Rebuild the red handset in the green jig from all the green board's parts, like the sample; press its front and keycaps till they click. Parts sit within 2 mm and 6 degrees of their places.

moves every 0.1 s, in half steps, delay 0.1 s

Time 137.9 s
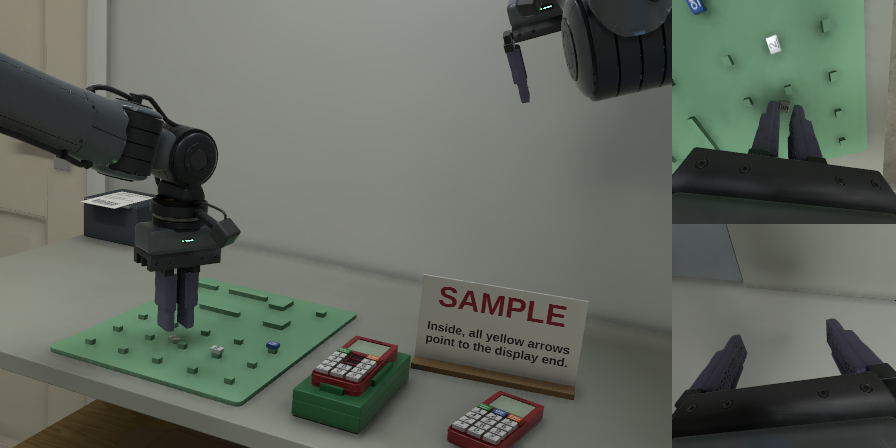C514 R578511518539591516410534527094e563494425 L457593484500600500421500438016e406507416

hold
L500502500
L500512500
L500520500
L500518500
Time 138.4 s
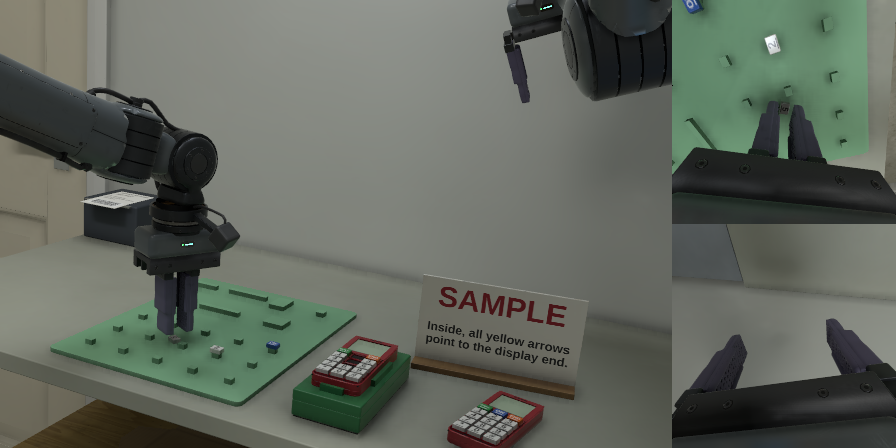C514 R578511518539591516410534527094e563494425 L457594484500600500421500438016e406507416

L500514500
hold
hold
L502500500500498500491
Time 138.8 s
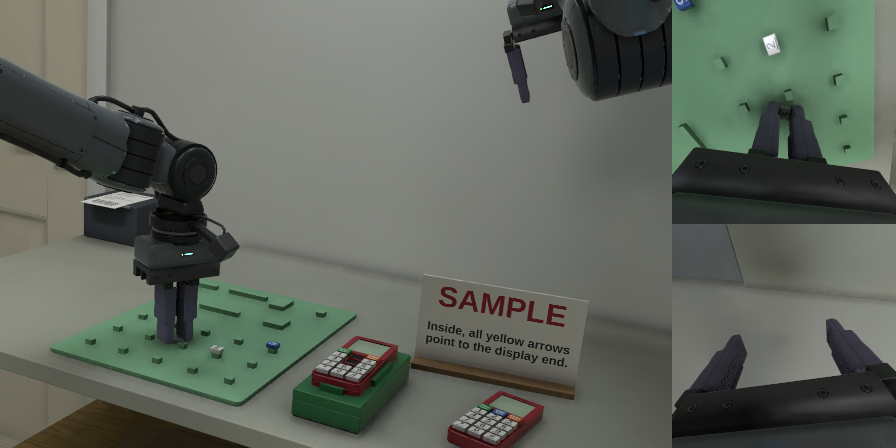C514 R578511518539591516410534527094e563494425 L457597484500600500421500438016e406507418

hold
hold
hold
hold
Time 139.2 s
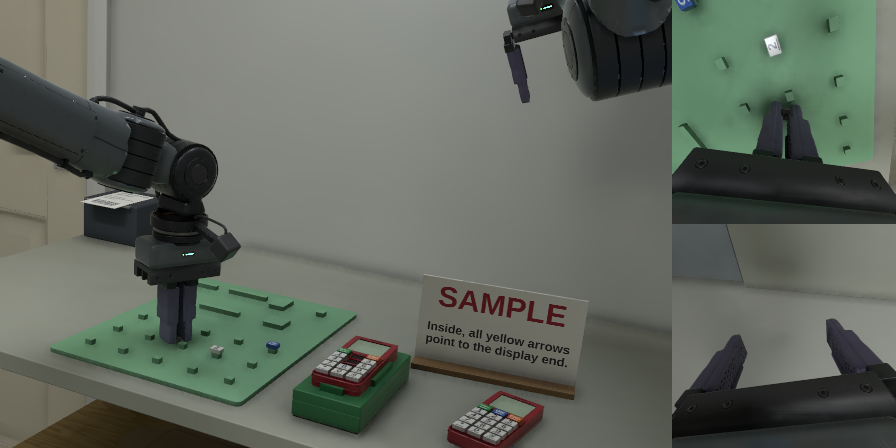C514 R578511518539591516410534527094e563494425 L457597484500600500422500438010e407507418

hold
L500500500500500500496
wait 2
L500486500
L500474498500504500500
L511476493500518502500
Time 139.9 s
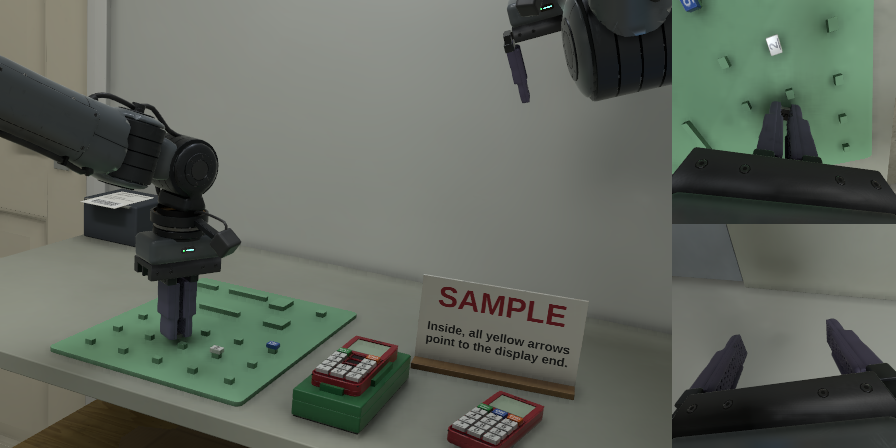C514 R578511518539591516410534527094e563494425 L457595484500600500422500438010e406507417

L523482488500536502500
L535480482500552500500
L544480475500562500500
L548482471498568500500
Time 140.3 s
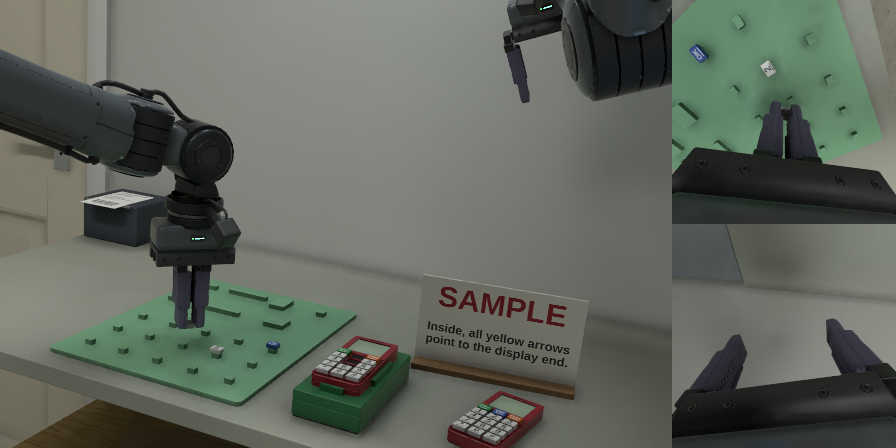C514 R578511518539591516410534527094e563494425 L463590481499600501406500465010e403507419

L548484473498568500500
L548486473498566498500
L548488473500566500500
L548488471500568500500
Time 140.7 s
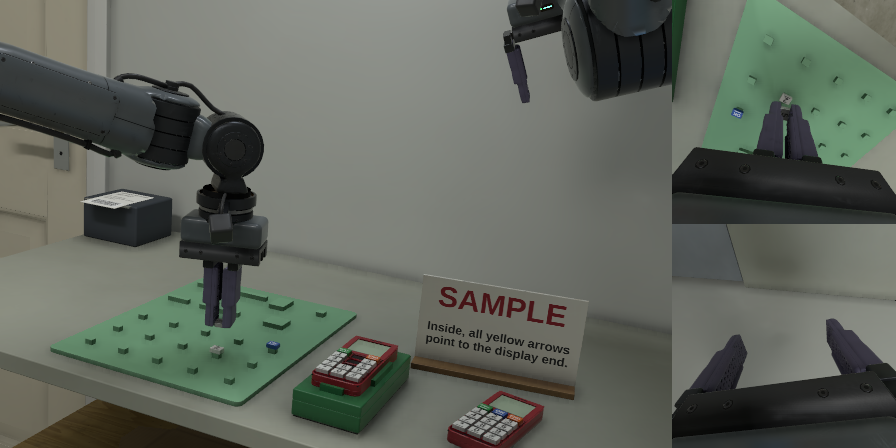C514 R578511518539591516410534527094e563494425 L473587475500600500401500517010e402507425

L548488473498568500500
L550490473498566500500
L550490471500566500500
L548490471500568500500e530504534
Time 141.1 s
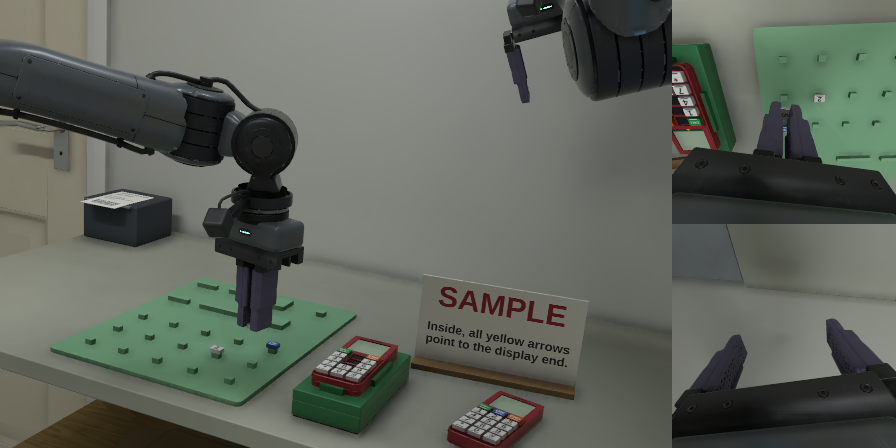C514 R578511518539591516410534527094e563494425 L484584468500600501423499564010e406508432

L548492471498568500500e538504531
L552492473498566500500
L550494471498566500500
L550494471500566500500
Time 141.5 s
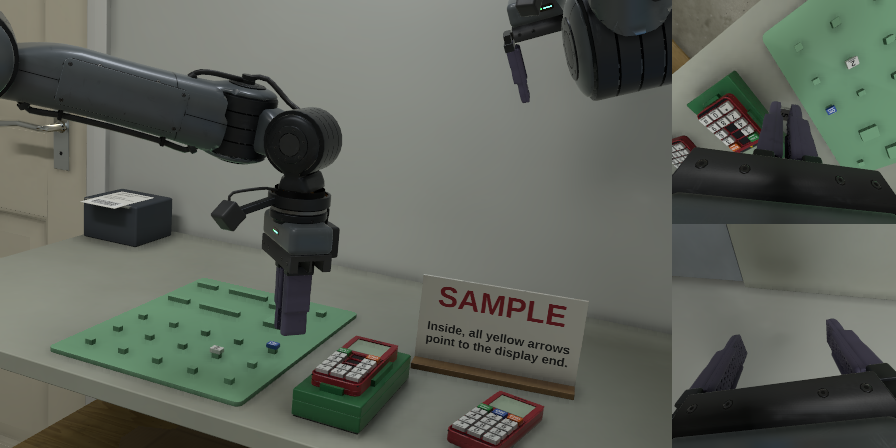C514 R578511518539591516410534527094e563494425 L495582462500600500465500594010e413509439

L550494473500566500500
L550496471498568500500
L548498471498566500500
L540500479500552500500
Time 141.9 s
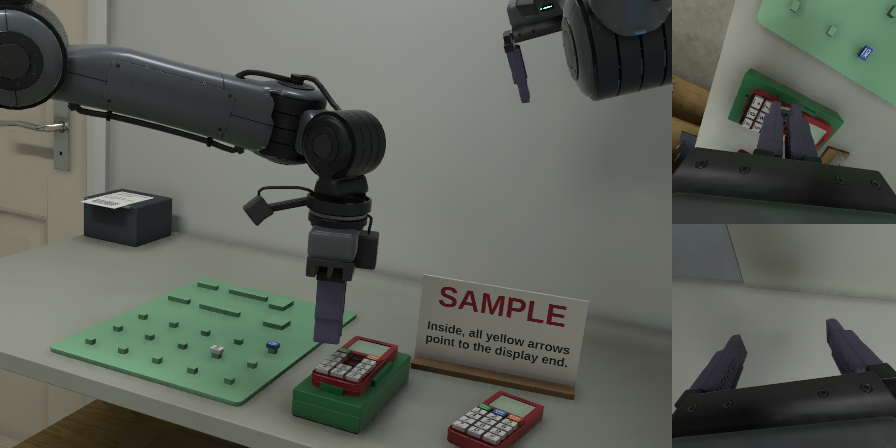C514 R578511518539591516410534527094e563494425 L506582456500600500517500599010e424509445

L527502486500538500500
L513514491500520500500
L504522496
L500516500
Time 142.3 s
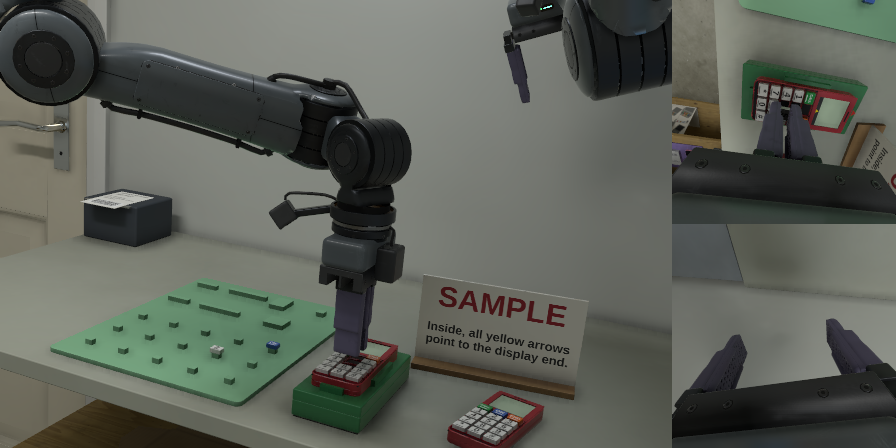C514 R578511518539591516410534527094e563494425 L511584453500600500540500592010e431508450

hold
hold
hold
L500504500
L500508500498502500500
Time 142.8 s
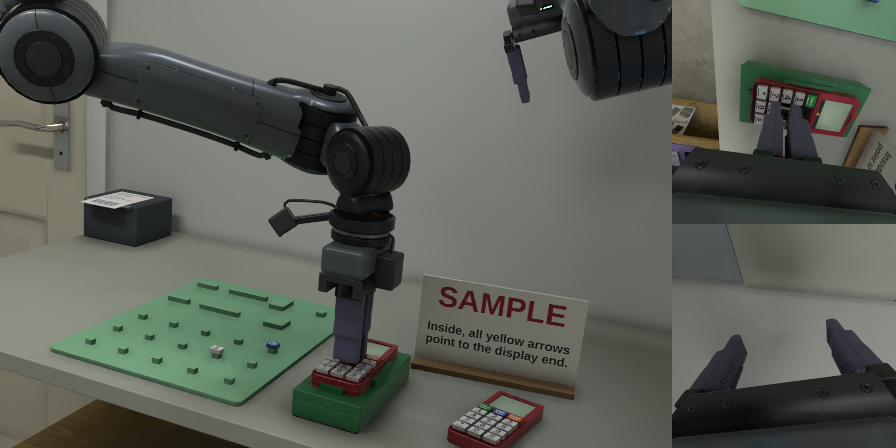C514 R578511518539591516410534527094e563494425 L511585453500600500539500592010e431508451

L500508502
L500506502500500500510
L498502500500498500505
hold
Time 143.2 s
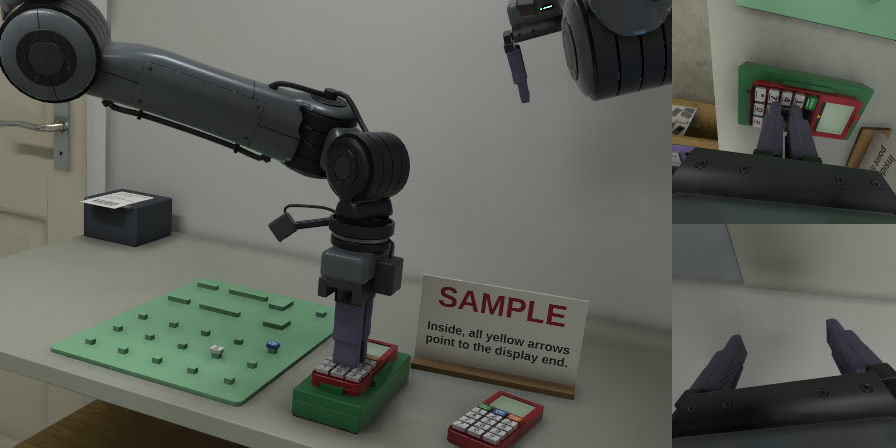C514 R578511518539591516410534527094e563494425 L511586453500600500540500592010e431507452

L500502500500500500500
hold
hold
L500500500
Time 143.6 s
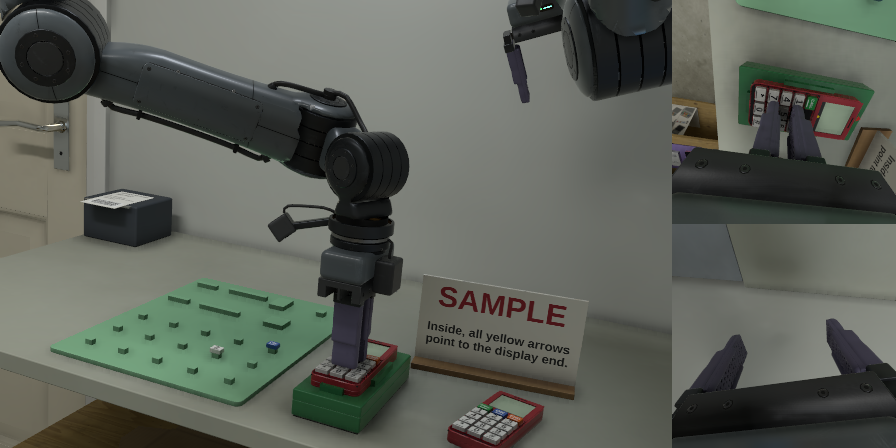C514 R578511518539591516410534527094e563494425 L511586453500600500540500592015e431507452

L500496500
L500494502
L503494508
L507498515
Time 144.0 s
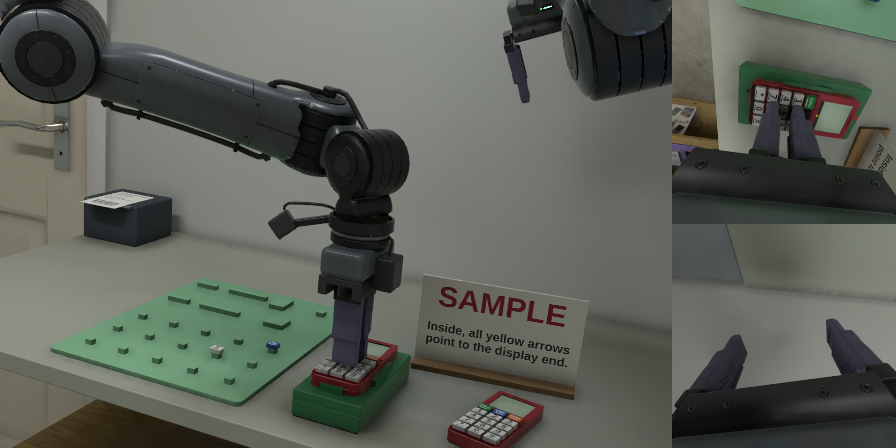C514 R578511518539591516410534527094e563494425 L511586453500600500540500592015e431507452

L507502513
L502506504
L500510500
L500512500
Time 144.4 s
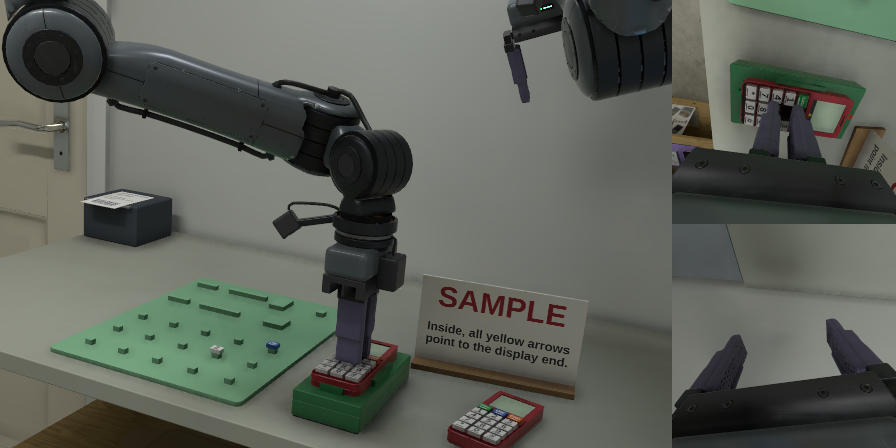C514 R578511518539591516410534527094e563494425 L512586455500600500540500592015e432507453

L500512500
hold
hold
hold
L500494500
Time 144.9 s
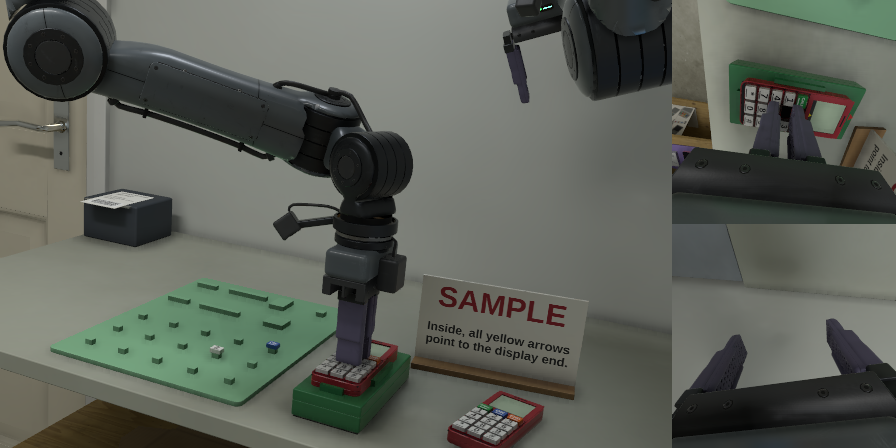C514 R578511518539591516410534527094e563494425 L512586455500600500540500592015e432507453

L496480500500498500509
L483480507500482500500
L469490516500464500500
L454498525500450500500
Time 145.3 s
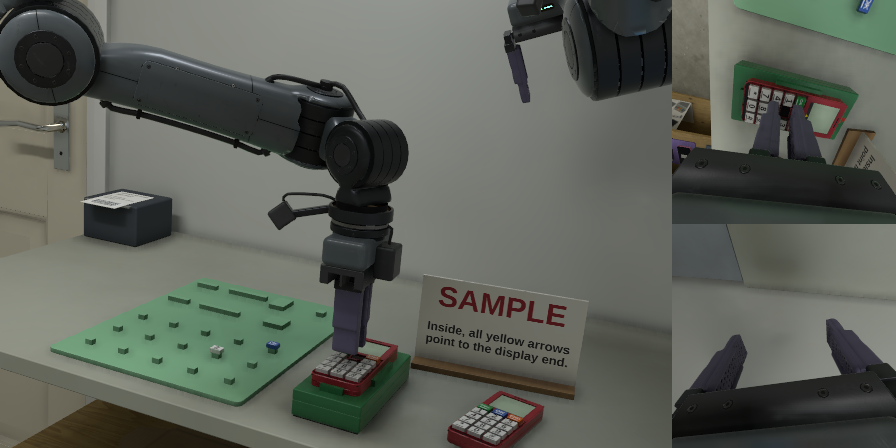C514 R578511518539591516410534527094e563494425 L510583456500600500531500595015e430508450

L444502530500438500500
L440504530500434500500
L442504530502434500500
L442506532502434500500
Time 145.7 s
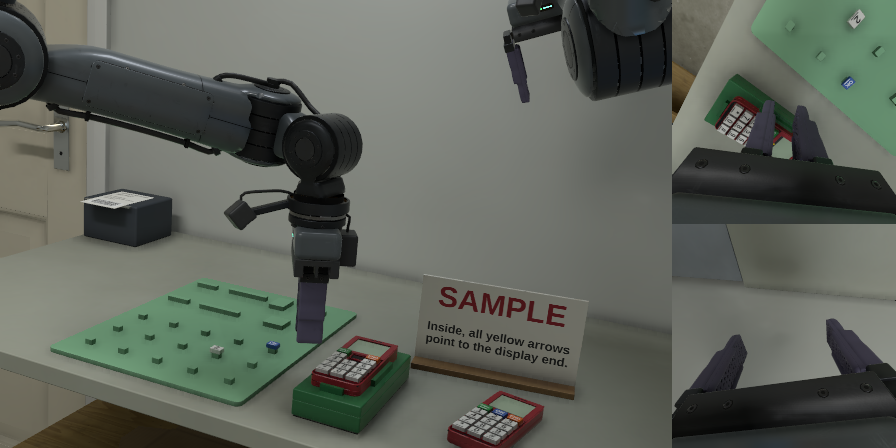C514 R578511518539591516410534527094e563494425 L498584463500600499484501599024e419509443

L442506532500434500500
L442508530500434500500
L442510530500434500500e464496475
L442510530500434500500
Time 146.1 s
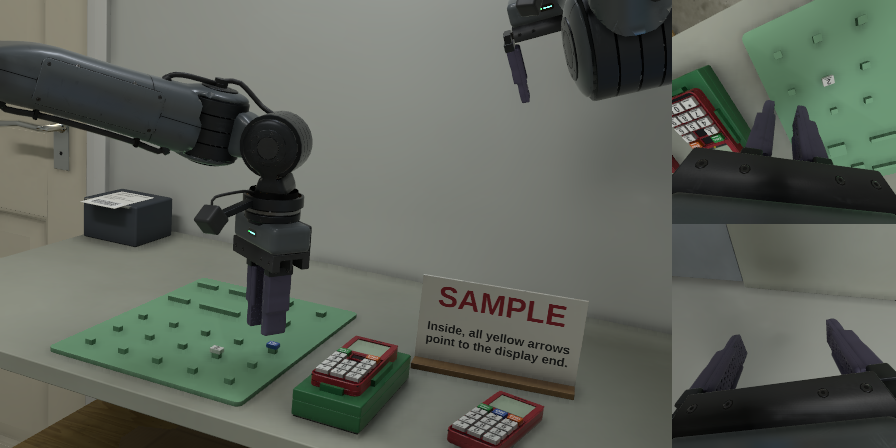C514 R578511518539591516410534527094e563494425 L485585470500600500438500578024e409509436

L444510530500438500500
L454512523500448502500
L467512518502462502500
L485518509502480500500
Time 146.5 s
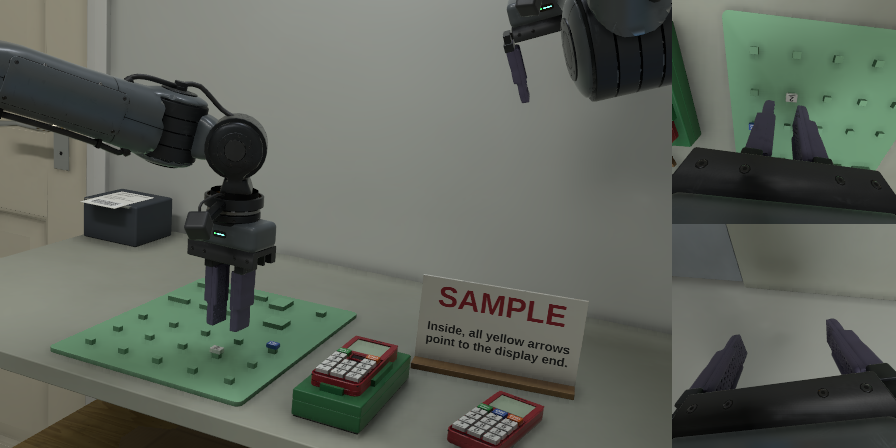C514 R578511518539591516410534527094e563494425 L474588476500600499410500544024e404508430

L494522502
L500514500
hold
hold
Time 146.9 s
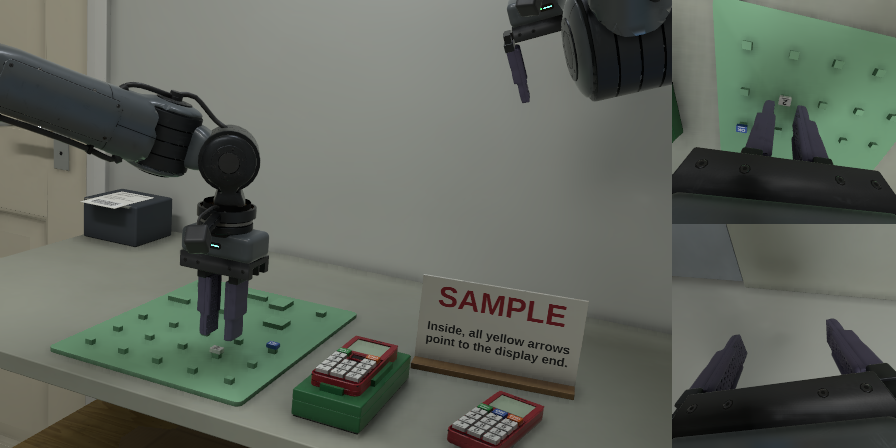C514 R578511518539591516410534527094e563494425 L472591476500600500408500539024e402508431

L500510500
L500520500
L500520500
L500514500
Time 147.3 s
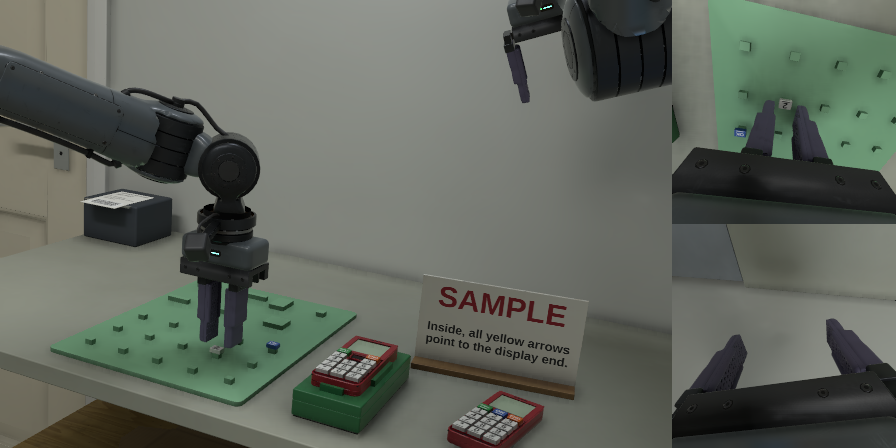C514 R578511518539591516410534527094e563494425 L472594476500600500408500540024e402508433

hold
L500502500
L500500500500500500485
hold
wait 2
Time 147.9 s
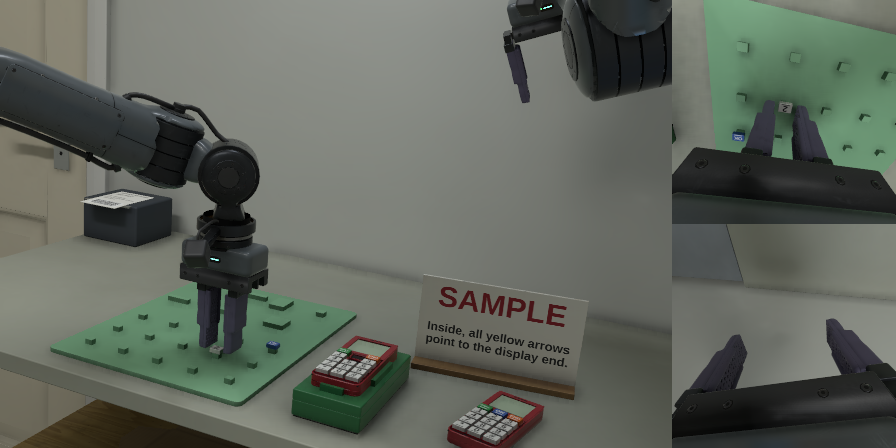C514 R578511518539591516410534527094e563494425 L472595476500600500408500540024e402508434

hold
hold
L500498500
L500486500500500500494
L504474498
